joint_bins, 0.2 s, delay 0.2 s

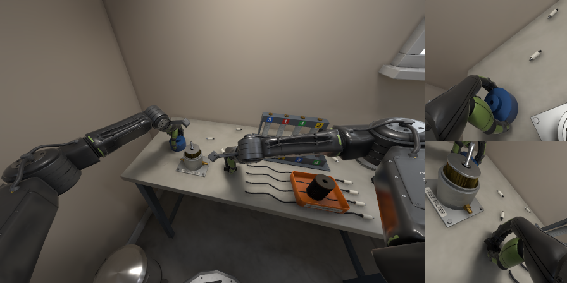R joints 97 41 -109 118 51 -68 85, 480 -122 869, -1 0 -100, 100 6 -1, 14, tips 16 29 124, 24 58 125, 7 59 125, -10 42 57, -22 41 52. L joints 83 25 -84 69 61 -60 37, 659 107 886, 0 1 -100, -97 23 0, 72, tips 15 -5 125, 24 -92 126, 6 -92 125, -10 -42 56, -22 -42 51. Torso joints 359. Base. Head -6 40. Camera 108 -9 1337, 76 -8 -65, -10 -99 0

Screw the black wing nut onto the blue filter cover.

133 133 131 130 136 130 117 1 128 128 128 128 128 128 128 128 128 128 128 128 128 128 128 136 128 133 130 133 118 125 152 128 128 128 128 128 128 128 128 128 128 128 128 128 128 128 128 128 128 128 128 128
